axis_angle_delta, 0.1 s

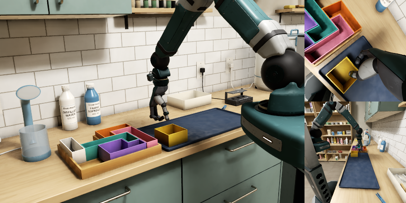R 330 -363 91, -34 49 -80, 46 -66 -60, 17, tips 15 37 124, 23 68 100, 4 69 106. Base. Camera 500 698 441, -11 -96 -25, -99 12 -4

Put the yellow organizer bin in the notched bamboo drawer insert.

position: 0.1 -0.1 -0.4; thumb: 0.0 0.0 0.0; index: 0.0 0.0 0.0; middle: 0.0 0.1 0.0
base: 0.0 0.0 0.0
